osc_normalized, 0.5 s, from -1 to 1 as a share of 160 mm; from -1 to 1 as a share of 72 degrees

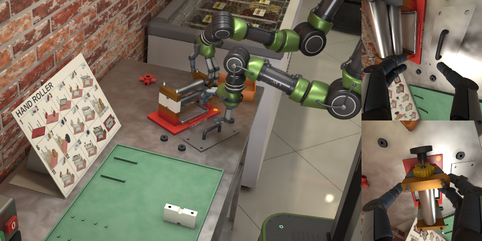R 584 -108 989, 0 0 -100, -74 67 0, 76, tips 0 -44 145, 12 58 146, -12 40 147. L 532 96 963, 47 -38 -80, -62 50 -60, 62, tips 0 40 145, 12 -39 147, -12 -39 146. Base. Camera 531 1581 1859, 6 -84 -54, -99 -11 7

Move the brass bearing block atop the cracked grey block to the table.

[-0.115, -0.005, 0.300, 0.000, -0.003, -0.028, 0.03, 0.000, 0.000, 0.000, 0.000, 0.000, 0.000, 0.000, 0.000, 0.000, 0.000, 0.000, 0.000, 0.000, 0.000, 0.000, 0.02, 0.000, 0.000, 0.000, 0.000, 0.000, 0.000, 0.000, 0.000, 0.000, 0.000, 0.000, 0.000]
